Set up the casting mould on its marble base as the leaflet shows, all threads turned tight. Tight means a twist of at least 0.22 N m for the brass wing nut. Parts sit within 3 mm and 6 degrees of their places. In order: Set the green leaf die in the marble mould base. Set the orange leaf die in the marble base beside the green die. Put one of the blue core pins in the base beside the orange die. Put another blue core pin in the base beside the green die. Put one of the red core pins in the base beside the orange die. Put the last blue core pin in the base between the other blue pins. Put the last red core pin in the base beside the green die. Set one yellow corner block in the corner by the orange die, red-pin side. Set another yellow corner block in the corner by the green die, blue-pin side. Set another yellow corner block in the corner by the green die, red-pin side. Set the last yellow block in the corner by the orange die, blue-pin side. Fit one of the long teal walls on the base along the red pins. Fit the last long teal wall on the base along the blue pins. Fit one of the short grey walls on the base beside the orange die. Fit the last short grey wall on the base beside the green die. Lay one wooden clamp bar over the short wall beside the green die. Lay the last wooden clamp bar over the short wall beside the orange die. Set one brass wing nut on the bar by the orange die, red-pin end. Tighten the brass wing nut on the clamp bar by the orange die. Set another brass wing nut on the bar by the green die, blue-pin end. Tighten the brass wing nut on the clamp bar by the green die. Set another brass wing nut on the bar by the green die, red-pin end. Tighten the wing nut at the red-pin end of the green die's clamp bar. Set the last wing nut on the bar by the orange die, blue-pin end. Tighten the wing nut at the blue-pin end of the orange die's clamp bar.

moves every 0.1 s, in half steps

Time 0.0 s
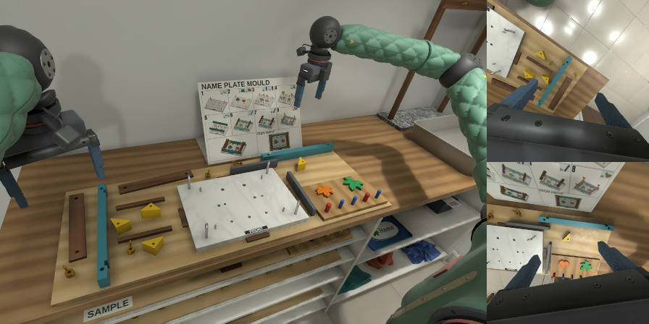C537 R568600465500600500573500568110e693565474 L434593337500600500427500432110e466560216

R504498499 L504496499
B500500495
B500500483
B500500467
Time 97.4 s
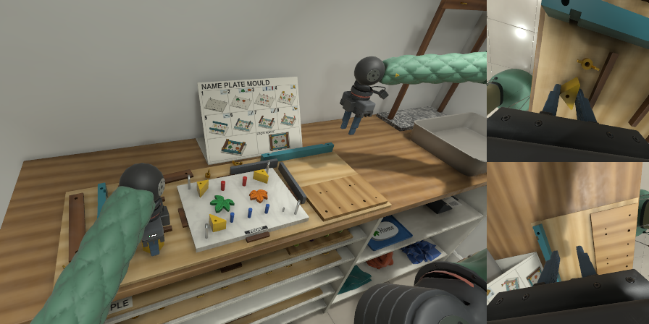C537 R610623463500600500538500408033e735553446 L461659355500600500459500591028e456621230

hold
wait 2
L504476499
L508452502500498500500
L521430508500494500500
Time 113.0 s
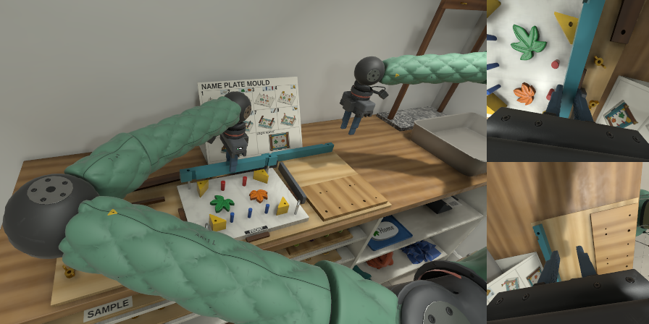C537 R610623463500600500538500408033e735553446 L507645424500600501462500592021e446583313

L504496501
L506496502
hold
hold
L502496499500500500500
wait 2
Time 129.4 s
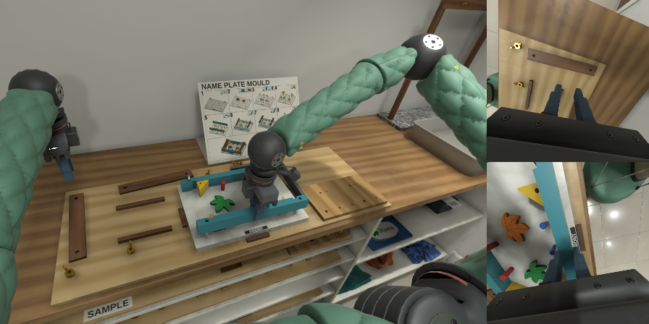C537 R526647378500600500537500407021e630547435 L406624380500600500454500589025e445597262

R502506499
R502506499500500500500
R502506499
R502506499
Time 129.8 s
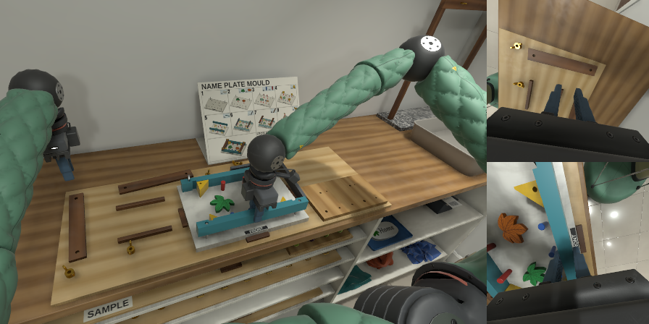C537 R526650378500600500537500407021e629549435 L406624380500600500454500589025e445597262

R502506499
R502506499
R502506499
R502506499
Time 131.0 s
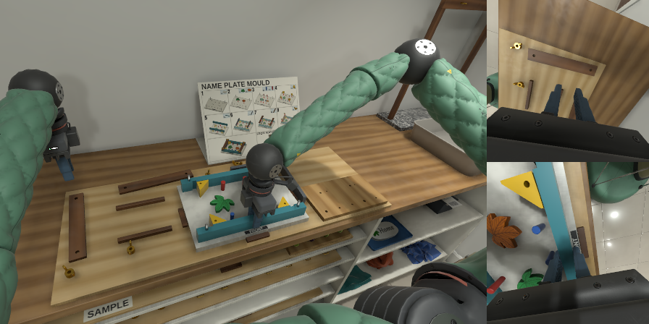C537 R526655378500600500537500407021e627551435 L406624380500600500454500589025e445597262

hold
hold
hold
hold
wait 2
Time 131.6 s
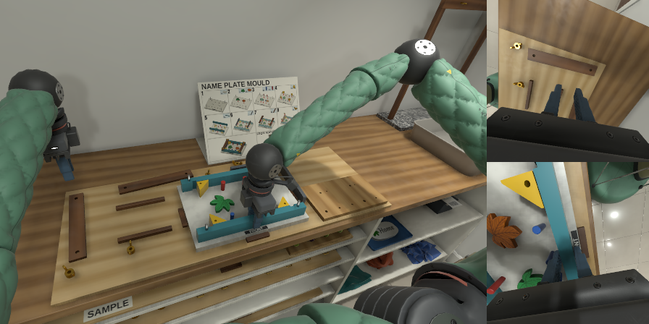C537 R526656378500600500537500407025e627551435 L406624380500600500454500589025e445597262

R502478499
R502458499
R503438505
R505430514
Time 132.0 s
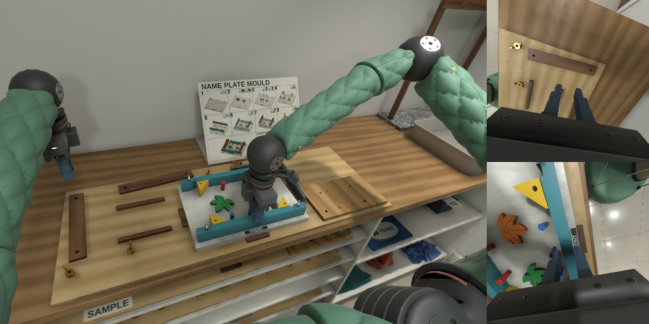C537 R526648378500600500537500407025e630548435 L406624380500600500454500589025e445597262

R506430541
R507440566
R506462586e532508521
R505478599e531518525
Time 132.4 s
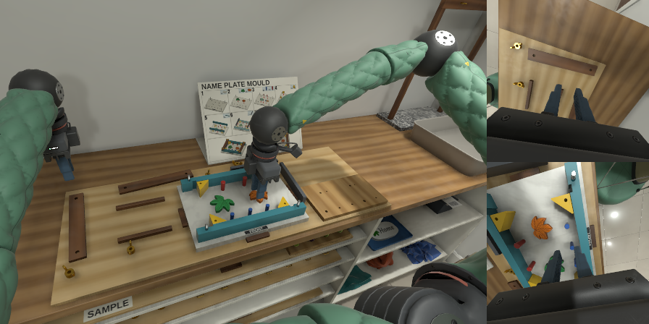C537 R526636391500600500537500407025e639545438 L406624380500600500454500589025e445597262

R508496603e528528528
R508506602e521534528
R506512603e518538527
R506516601e514540524
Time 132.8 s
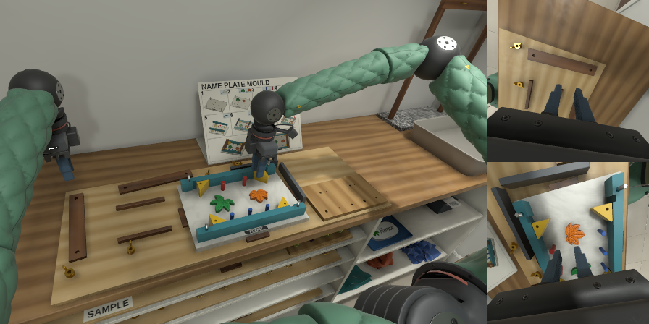C537 R527637414500600500537500407025e646550444 L406624380500600500454500589025e445597262

R508518602e513538522
R506518601
R506516595
R507516585
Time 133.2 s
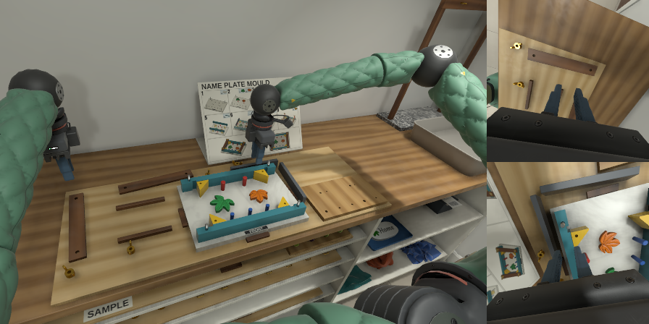C537 R528642436500600500537500407025e651557449 L406624380500600500454500589025e445597262

R506512562
R504506540
R503500519
hold
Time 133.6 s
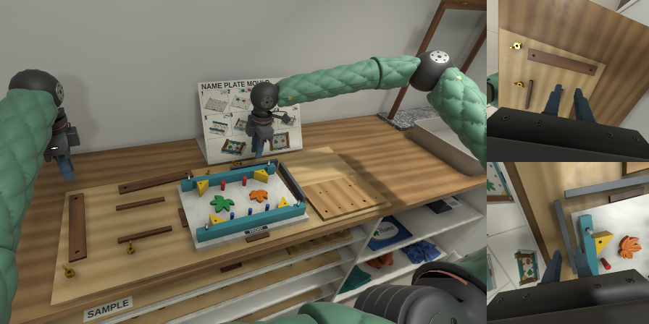C537 R529644446500600500537500407025e653560451 L406624380500600500454500589025e445597262

hold
R502496499499500502500
hold
hold
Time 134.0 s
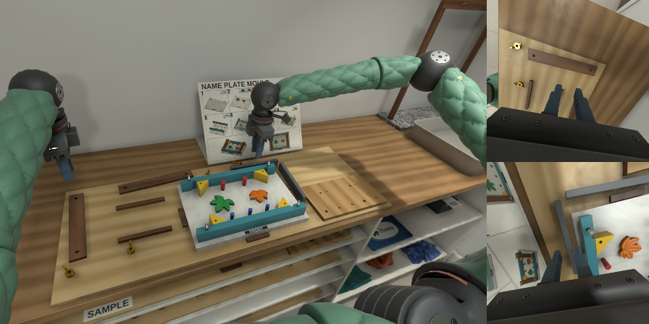C537 R529644446499600500537500407025e653560451 L406624380500600500454500589025e445597262

hold
hold
hold
R502514499
R503530497501498498500
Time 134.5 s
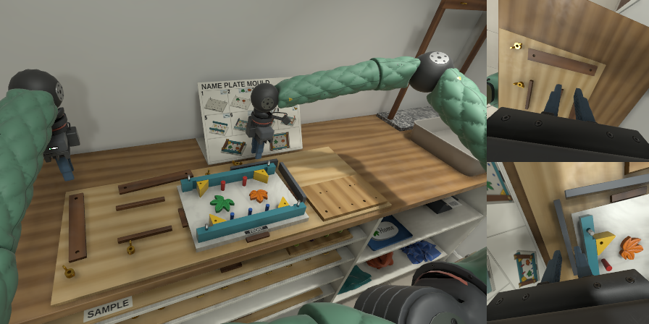C537 R529647446500600500537500407025e653561452 L406624380500600500454500589025e445597262

R503544497e475528502
R502548499e475528502
R502542499
R502530499
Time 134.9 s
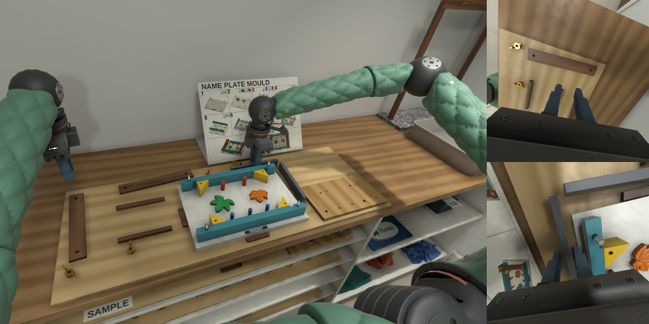C537 R529655445500600500538500408025e651565452 L406624380500600500454500589025e445597262

R502516499
hold
hold
R502496499500500500475
hold
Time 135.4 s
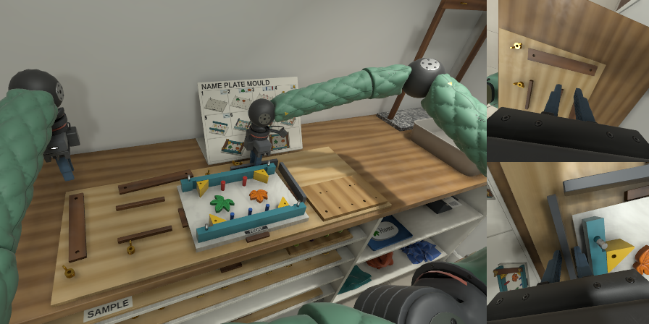C537 R529658445500600500538500408025e651566453 L406624380500600500454500589025e445597262

hold
hold
hold
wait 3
R502478499
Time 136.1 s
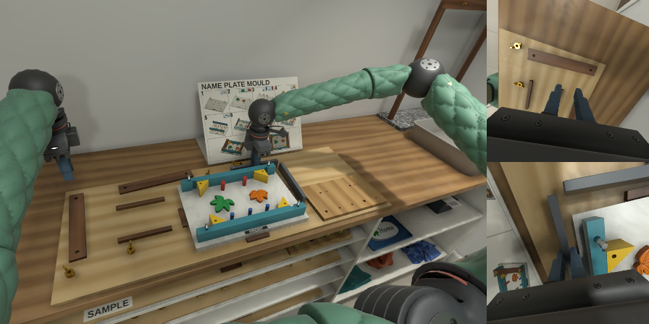C537 R529658445500600500538500408011e650566453 L406624380500600500454500589025e445597262

R502458499
R505432497500504500500
R508416492500510500500
R511408482500524500500
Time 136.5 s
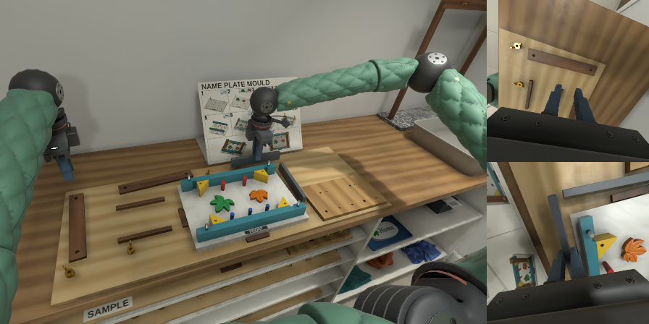C537 R529646445500600500535500406011e653560451 L406624380500600500454500589025e445597262

R516412469500540500500e504446478
R524434455500560500500e505440474
R531464444500576500500
R535496437500584500500
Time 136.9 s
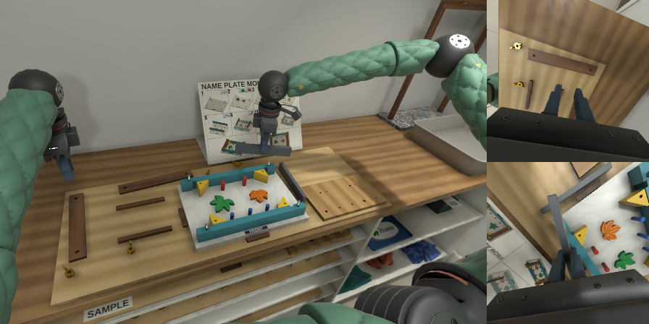C537 R534632436500600500494500400011e657546446 L406624380500600500454500589025e445597262

R536516435500588500500
R535526437500588500500e487458472
R533530436500588500500e482456466
R533530438500584500500e478458465
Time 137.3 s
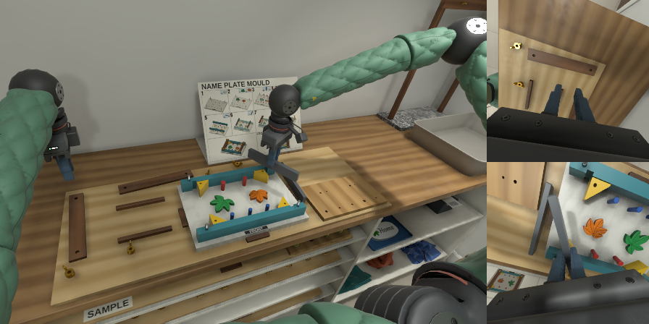C537 R541638422500600500434500425011e658535439 L406624380500600500454500589025e445597262

R531526446500574500500
R525518461500556500500
R517512474498538499500
R510504486498520499500
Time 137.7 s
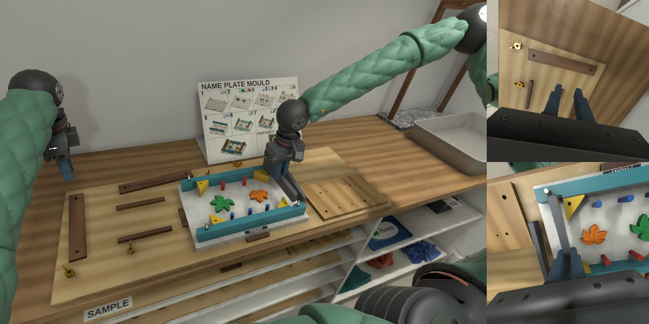C537 R546643413500600500408500460011e656527433 L406624380500600500454500589025e445597262

hold
hold
hold
hold
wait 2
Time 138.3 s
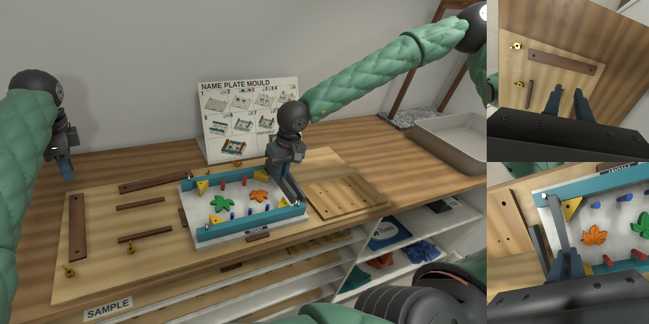C537 R546643413500600499407500462011e656527433 L406624380500600500454500589025e445597262

R500500500
R500504500501500502500
R502506501
R502506499
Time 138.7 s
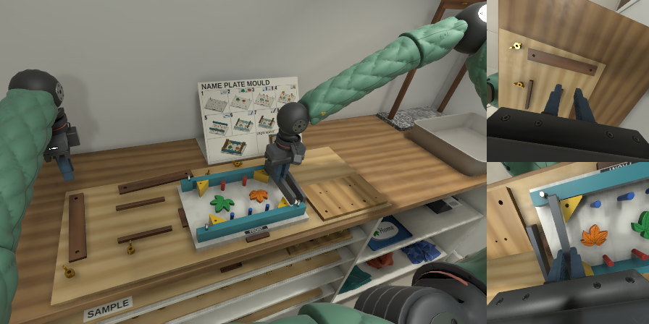C537 R546644413499600500407499462011e656527433 L406624380500600500454500589025e445597262

R502504499
hold
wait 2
R502500499
R502504499
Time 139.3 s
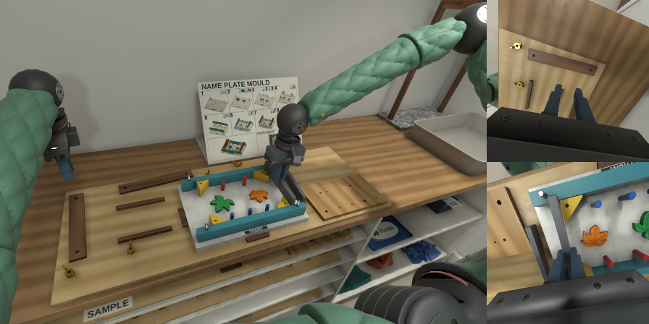C537 R546645413499600500407499462011e655528433 L406624380500600500454500589025e445597262

R502506499
R502508499
R502508499
R502508499
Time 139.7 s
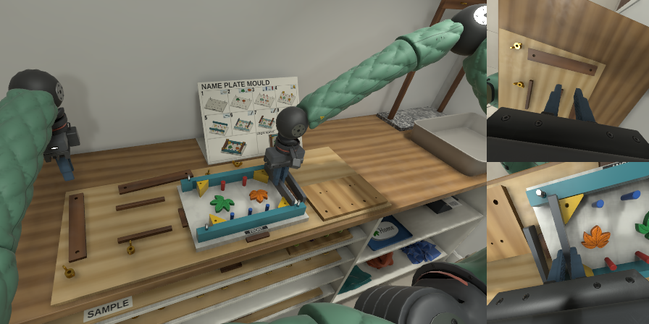C537 R546648413499600500407499462011e654528434 L406624380500600500454500589025e445597262

R502508499
R502506499
R502506499
R502508499
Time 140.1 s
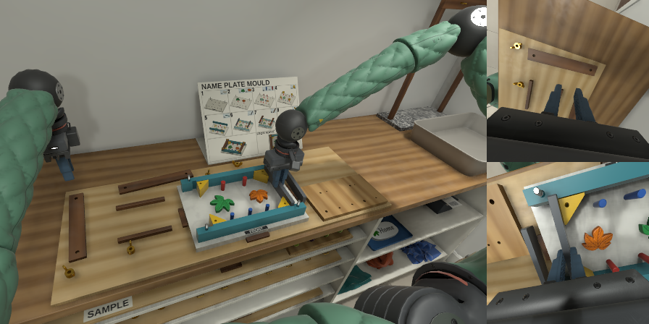C537 R546650413499600500407499463011e653529434 L406624380500600500454500589025e445597262

R502508499
R502508499
R502508499
R502508499
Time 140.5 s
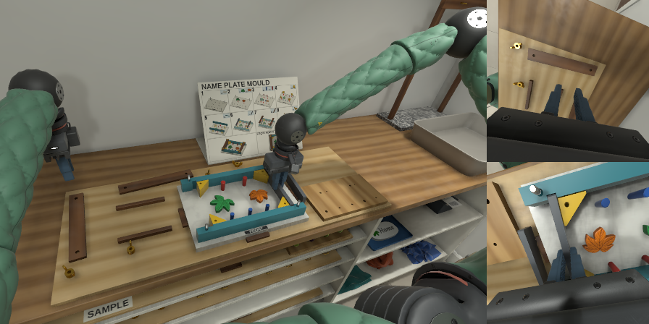C537 R546652413499600500407499463011e652530435 L406624380500600500454500589025e445597262

R502504499
hold
R502498499500500500510
R502498499500500500508
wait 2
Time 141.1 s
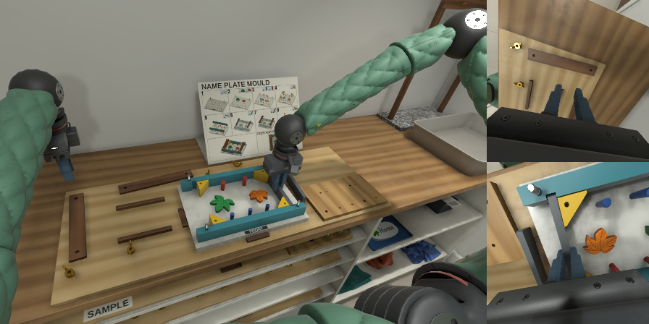C537 R546653413500600499407499463011e652531435 L406624380500600500454500589025e445597262

hold
hold
hold
hold
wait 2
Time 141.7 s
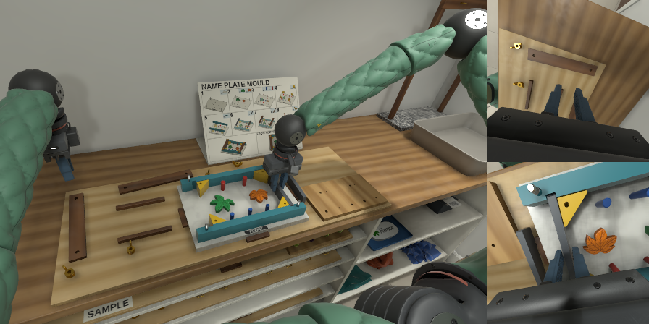C537 R546653413500600500407499463019e652531435 L406624380500600500454500589025e445597262

R502480501
R502462499
R510444501
R520438501502502501507
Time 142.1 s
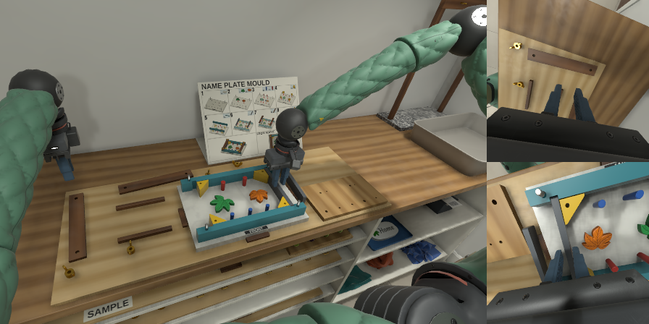C537 R546647413500600500407499462019e655528434 L406624380500600500454500589025e445597262

R540452504500504500500e535480495
R559474505500504500500
R572498509500506500500
R575514507500508500500
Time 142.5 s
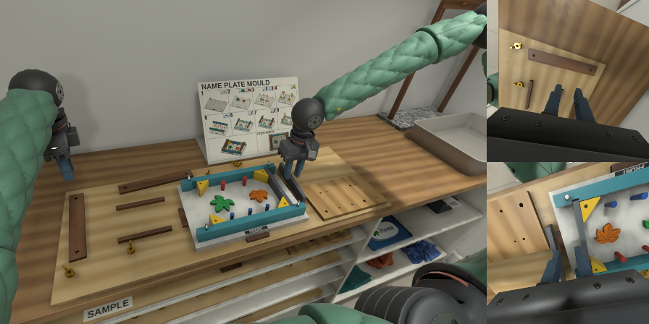C537 R557641415499600500406499466026e667523433 L406624380500600500454500589025e445597262

R558516507
R538510504500502500500
R520504501
hold
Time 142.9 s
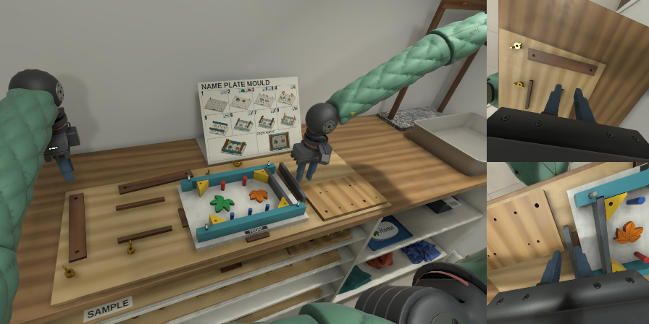C537 R566644416499600500405499468026e673523434 L406624380500600500454500589025e445597262

R502498499
hold
hold
hold
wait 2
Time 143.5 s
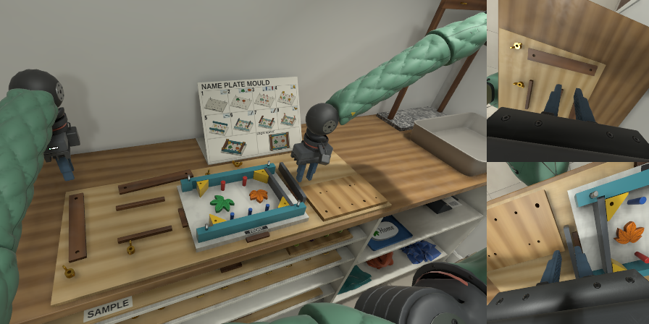C537 R566644416499600500405499468026e673523434 L406624380500600500454500589025e445597262

R501514496500502500500
R500532492
R498546491
R498550493500502500500
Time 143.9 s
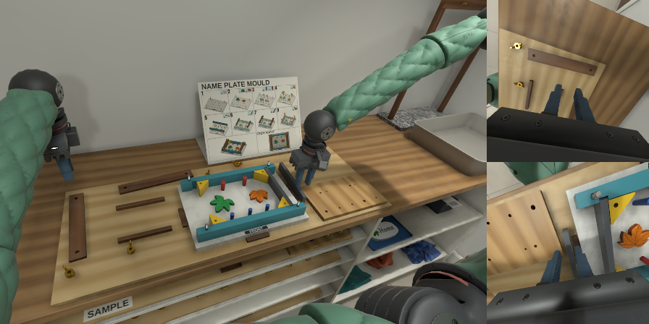C537 R566649415500600500405500469026e670525435 L406624380500600500454500589025e445597262

R501544496
R503532497
R504516499
R502502499
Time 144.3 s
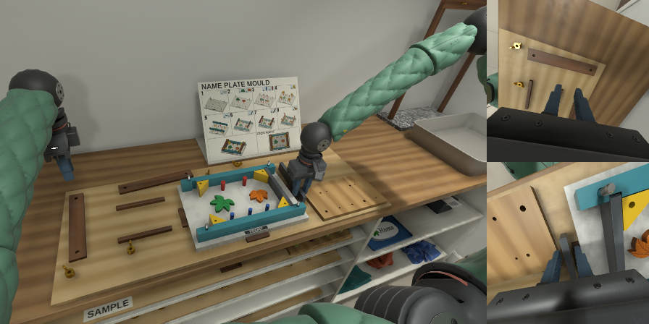C537 R565658414500600500405500470026e666528436 L406624380500600500454500589025e445597262

hold
R502498499500500500474
R502498499 L502496499
hold
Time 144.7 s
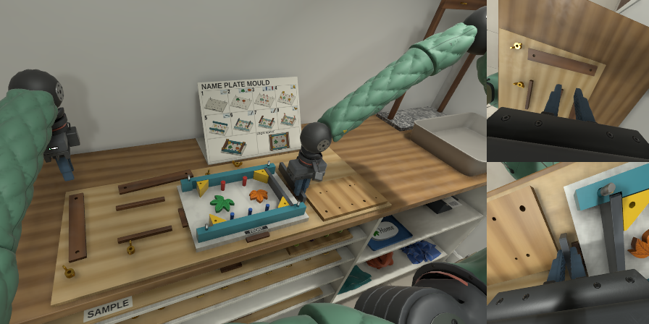C537 R565658414500600500405500470012e665528436 L406624380500600500454500589025e445597262

hold
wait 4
R502476499e495496497
R499454498
R491426495
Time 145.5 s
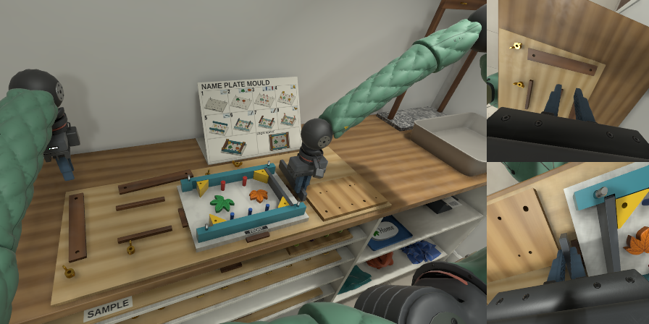C537 R565655414500600500405500470011e667525435 L406624380500600500454500589025e445597262

R481410493
R460404487500498500500
R442414478
R422436473500498500500
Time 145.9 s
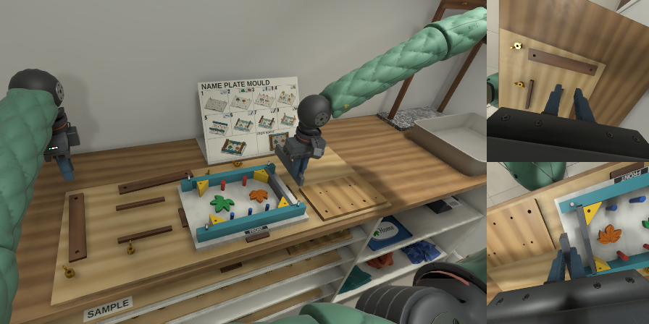C537 R556635411500600500405500469011e667520431 L406623380500600500454500589025e445597262

R409460470502498501500
R401480467502498501500
R402496466e394524480
R402510466499496502500e390534479
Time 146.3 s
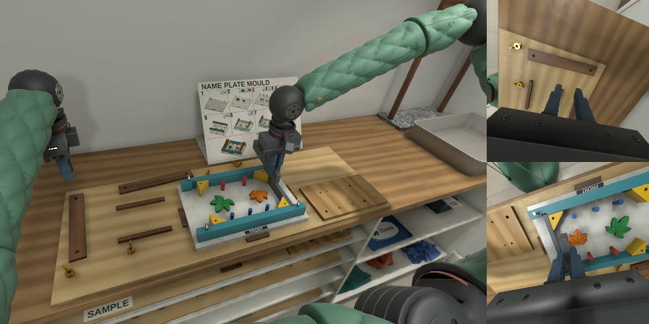C537 R536631405501600500405501468011e649522426 L406624380500600500454500589025e445597262

R400516465
R403522468
R405524469501498502500
R403526466
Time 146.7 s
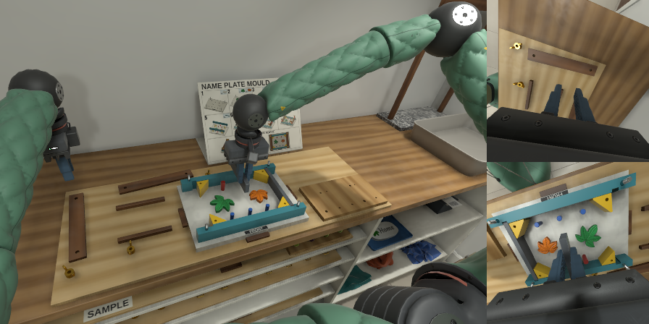C537 R513635398500600500406500465011e628529420 L406624380500600500454500589025e445597262

R403526466500498500500
R407526469500498500500
R416524472501498502500
R438516477501498502500
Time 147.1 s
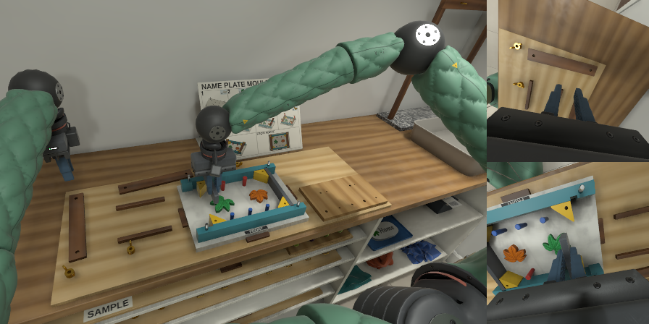C537 R493642391501600500407501464011e609539414 L406624380500600500454500589025e445597262

R460508485e451550489
R483502493e473540501
Re481526501
hold
